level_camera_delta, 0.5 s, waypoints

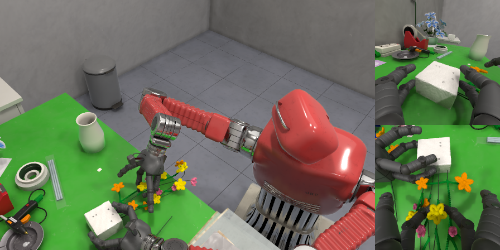R -155 832 571, -39 84 -39, -63 7 77, 126, tips 18 -93 137, 18 89 139, -18 15 147, -18 -14 147. L -237 833 464, -86 14 50, 49 -8 87, 87, tips 18 52 146, 18 -52 146, -18 -53 147, -18 53 146. Camera 884, 0 69 73, 100 0 0

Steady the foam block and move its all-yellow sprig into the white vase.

R499501499500500500500t500500499i500500500m500500500r500499499 L500500500500500500501t500501501i500500500m500502500r500499501
